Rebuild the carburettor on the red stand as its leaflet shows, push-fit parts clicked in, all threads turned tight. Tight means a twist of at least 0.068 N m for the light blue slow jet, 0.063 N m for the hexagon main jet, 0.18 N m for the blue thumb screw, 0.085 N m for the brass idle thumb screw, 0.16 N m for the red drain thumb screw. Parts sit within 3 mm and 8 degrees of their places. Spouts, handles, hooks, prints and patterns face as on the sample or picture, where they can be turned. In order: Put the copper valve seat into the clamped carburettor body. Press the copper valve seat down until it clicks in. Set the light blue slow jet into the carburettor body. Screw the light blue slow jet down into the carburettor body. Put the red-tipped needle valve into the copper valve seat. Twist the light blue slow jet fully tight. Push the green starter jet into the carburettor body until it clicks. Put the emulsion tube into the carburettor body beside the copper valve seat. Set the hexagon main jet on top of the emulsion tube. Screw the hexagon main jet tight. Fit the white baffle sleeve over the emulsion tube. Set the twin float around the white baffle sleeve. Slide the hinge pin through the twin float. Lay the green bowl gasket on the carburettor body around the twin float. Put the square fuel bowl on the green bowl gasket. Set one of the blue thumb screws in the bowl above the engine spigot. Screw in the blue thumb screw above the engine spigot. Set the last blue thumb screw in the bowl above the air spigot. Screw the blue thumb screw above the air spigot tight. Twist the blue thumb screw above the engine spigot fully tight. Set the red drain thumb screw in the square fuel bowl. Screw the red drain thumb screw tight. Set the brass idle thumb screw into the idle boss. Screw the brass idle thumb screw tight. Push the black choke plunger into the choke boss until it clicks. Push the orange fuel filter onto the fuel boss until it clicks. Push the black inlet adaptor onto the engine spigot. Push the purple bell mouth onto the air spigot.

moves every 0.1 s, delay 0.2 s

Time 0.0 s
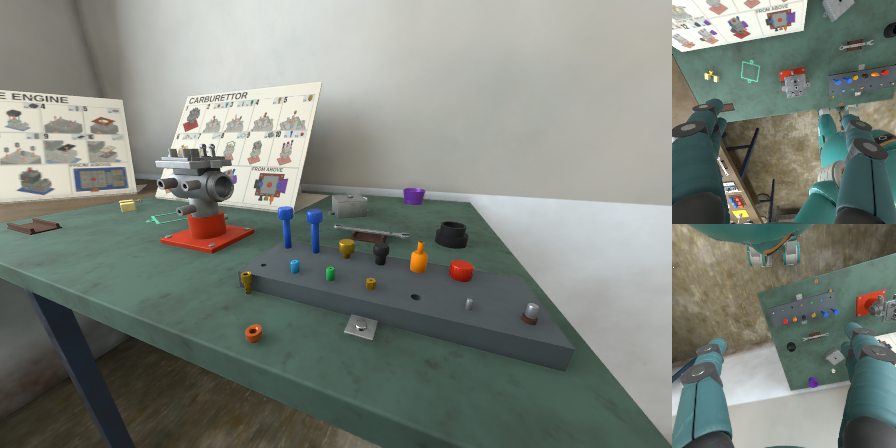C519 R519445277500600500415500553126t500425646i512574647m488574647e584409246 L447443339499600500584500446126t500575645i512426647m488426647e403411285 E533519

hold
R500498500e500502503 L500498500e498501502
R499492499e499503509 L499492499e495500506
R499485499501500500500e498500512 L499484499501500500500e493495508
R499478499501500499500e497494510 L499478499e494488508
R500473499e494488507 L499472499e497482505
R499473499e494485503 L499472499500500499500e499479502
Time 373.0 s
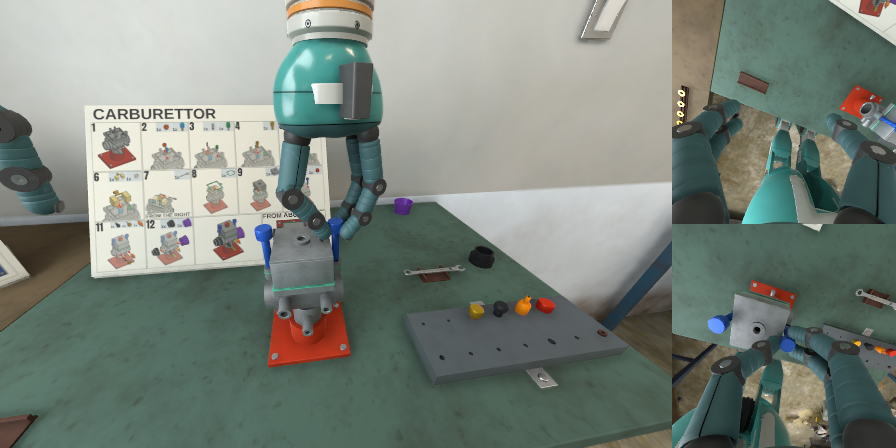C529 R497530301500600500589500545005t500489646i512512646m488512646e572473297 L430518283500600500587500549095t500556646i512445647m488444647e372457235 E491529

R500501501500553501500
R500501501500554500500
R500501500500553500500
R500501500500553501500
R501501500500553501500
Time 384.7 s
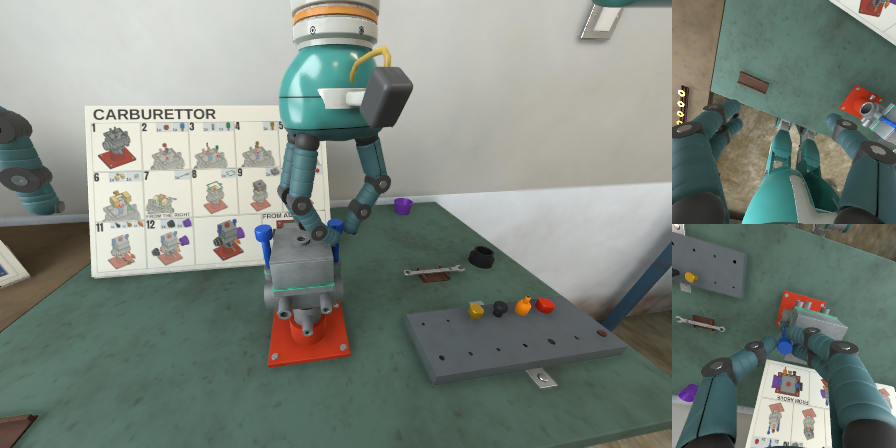C529 R498530301501600501410501456015t500482644i512512645m488516646e573479297 L430518283500600500587500549095t500556646i512445647m488444647e372457235 E491529

R500500500500493500500
R500500501500472500500i500498500
R499500501499453500500
R499500501499445500500i500499500
R499500500500443500500
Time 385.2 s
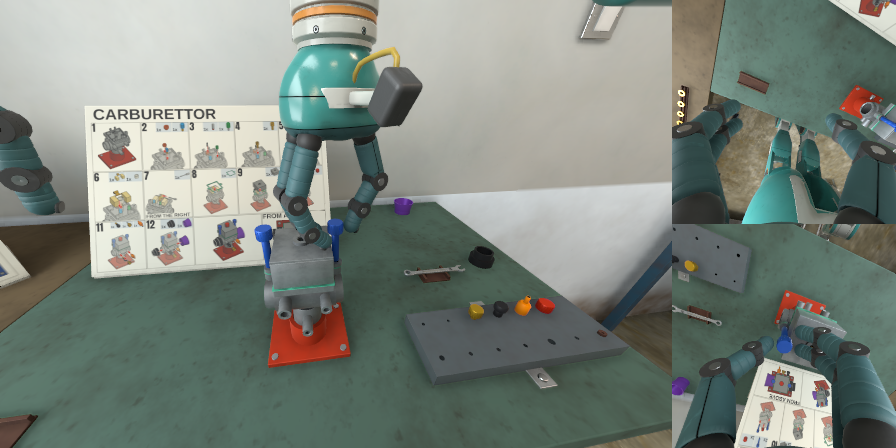C529 R498530302500600501420501441023t500480645i512520646m488519646e573478297 L430518283500600500587500549095t500556646i512445647m488444647e372457235 E491529

R499500500500443499500
R499500500500444499500
R499500500500443500500
R499500500500444500500
R499500500500444500500
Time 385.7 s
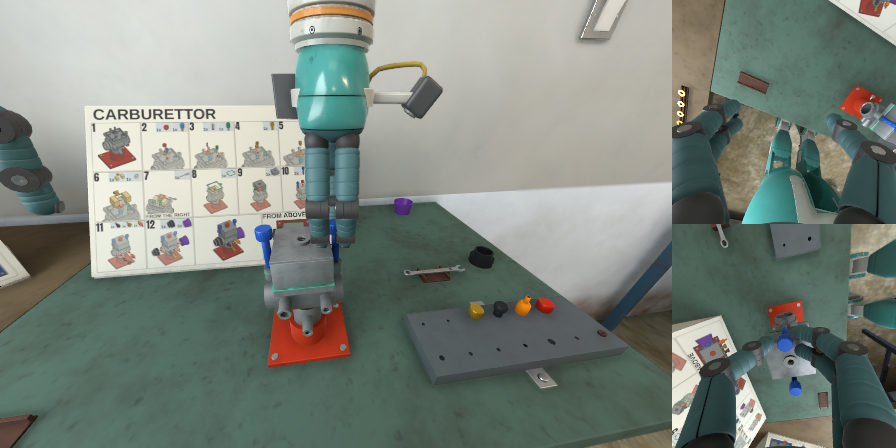C529 R498530302500600500511500401022t500480645i512519646m488519646e572477297 L430518283500600500587500549095t500556646i512445647m488444647e372457235 E491529

R499500499500444500500
R499500499500443500500
R499500499500443500500
R500500499500443499500
R500500498500443499500
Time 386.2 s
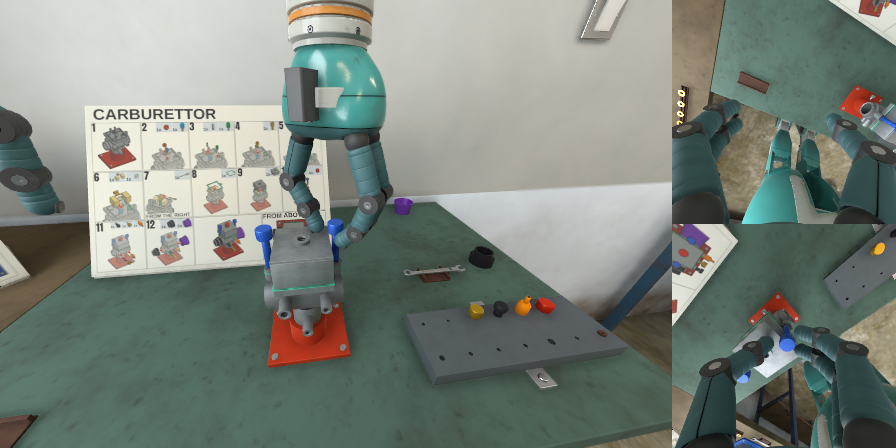C529 R497530301500600500592500460022t500480645i512519646m488519646e572475297 L430518283500600500587500549095t500556646i512445647m488444647e372457235 E491529

R500500497500444500500t500499500
R500500498500444500500
R501500499500443500500
R501500500500443500500
R501500500500443499500
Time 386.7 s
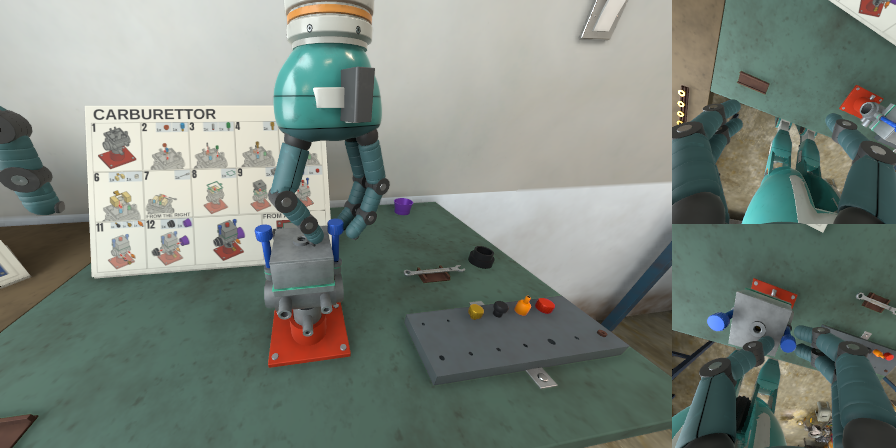C529 R497530301500600500580500560022t500480645i512519646m488519646e572474297 L430518283500600500587500549095t500556646i512445647m488444647e372457235 E491529

R501500500500444499500
R501500500500443500500
R502500500500443500500
R502500500500444499500
R501500501500443499500
